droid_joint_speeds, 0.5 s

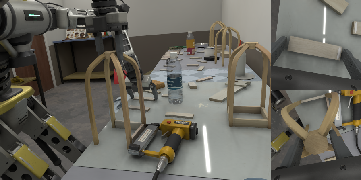R joints 109 33 -97 117 106 -86 13, 356 -85 266, 0 0 -100, 93 -36 0, 52. L joints 84 34 -124 101 -122 80 -30, 426 257 18, 17 47 -87, 94 -35 0, 110. Torso joints 304. Base. Camera 474 -738 359, -8 95 -29, 99 5 -9

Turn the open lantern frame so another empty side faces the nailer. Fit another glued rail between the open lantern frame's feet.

[0.00, 0.00, 0.00, 0.00, 0.00, 0.00, 0.00, 0.70, 0.00, 0.00, 0.00, 0.00, 0.00, 0.00, 0.00, 0.16, 0.000, 0.000, 0.000, 0.000]
